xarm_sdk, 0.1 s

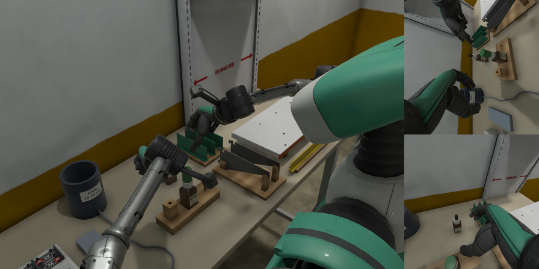R 525 -124 207, 37 33 -87, 67 -74 1, 75, tips 15 2 124, 24 91 126, 6 92 125, -10 40 66, -21 39 59. L 493 95 209, 44 23 -87, -49 87 -1, 40, tips 15 -19 124, 24 -74 125, 7 -74 125, -10 -40 66, -21 -39 59. Base. Camera 13 514 767, 50 -66 -56, -81 -58 -3
right.set_servo_cartesian([524.8, -124.2, 207.4, 179.6, -29.9, 42.1])
right.set_gripper_position(661)
right.move_thumb(14.7, 1.8, 124.0)
right.move_index(24.1, 91.1, 125.6)
right.move_middle(6.0, 91.8, 125.2)
right.move_ring(-9.6, 39.9, 65.9)
right.move_little(-21.0, 39.3, 59.3)
left.set_servo_cartesian([492.6, 95.3, 208.5, -179.3, 29.6, -150.6])
left.set_gripper_position(350)
left.move_thumb(15.0, -19.2, 124.4)
left.move_index(23.9, -74.0, 125.4)
left.move_middle(6.6, -73.5, 125.0)
left.move_ring(-9.9, -40.0, 65.9)
left.move_little(-21.1, -39.5, 59.4)
base.move(0.0, 0.0, 0.0)

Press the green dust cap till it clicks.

finish()
